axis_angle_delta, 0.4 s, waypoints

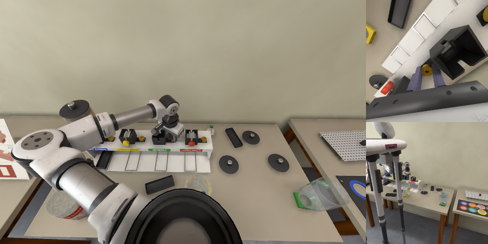R 651 57 151, 1 -1 -100, 54 84 -1, 25. Base. Head 1 49. Camera 249 1 734, 66 1 -75, 1 -100 0

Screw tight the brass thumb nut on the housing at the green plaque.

position: 0.0 0.0 0.0; rotation: 0.06 -0.06 -1.00 8.0; gripper: 4.0
base: 0.0 0.0 0.0
